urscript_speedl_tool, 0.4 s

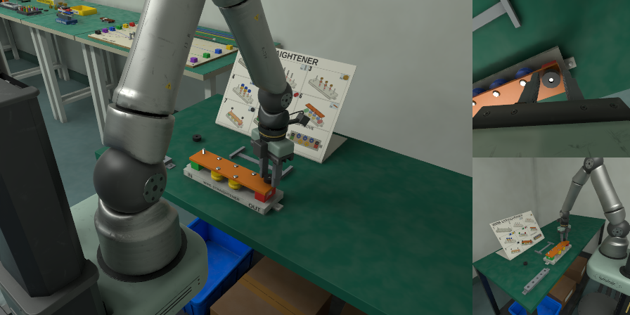R 91 555 777, 0 100 0, 55 0 -83, 38. Base. Camera 627, 1 54 84, 100 -1 0

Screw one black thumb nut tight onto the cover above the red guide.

speedl(in_tool([0.001, 0.000, 0.000, 0.01, 0.00, -2.06]), a=5)
rq_move(167)
set_base([0.000, 0.000, 0.000])
